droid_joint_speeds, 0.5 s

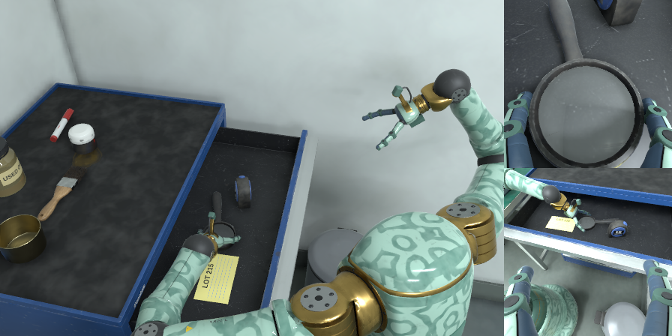R joints 75 69 -11 126 120 -83 90, 326 -161 1033, 37 73 -57, 90 -44 1, 83, tips 0 -50 96, 0 49 97. L joints 80 67 -87 115 69 -28 99, 470 142 750, 55 -55 -62, -71 -71 0, 83, tips 0 48 96, 0 -48 97. Torso joints 196. Camera -183 456 1609, 63 -40 -67, -53 -85 0

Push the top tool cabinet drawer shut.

[-0.70, 0.07, -0.20, 0.26, -0.68, 0.50, -0.02, 0.00, 0.000, 0.000, 0.000, 0.000, 0.000, 0.000, 0.14, 0.05, 0.09, 0.09, 0.18, -0.18, -0.03, 0.00, 0.000, 0.018, -0.010, 0.000, -0.019, -0.009, 0.000]
